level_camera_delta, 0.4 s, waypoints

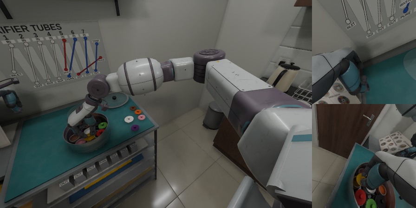R -324 469 365, 0 100 0, -92 0 -40, 0, tips 21 44 153, 24 73 155, 9 55 79. L -723 423 487, 0 100 0, 69 0 -72, 15, tips 24 -33 133, 26 -83 135, 8 -54 93. Base. Camera 1421, 0 62 78, 100 0 0

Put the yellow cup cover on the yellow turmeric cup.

R501504499t502511497i502489496m500500500 L500500500500500500499t500500500i500500500m500500500 B500500500
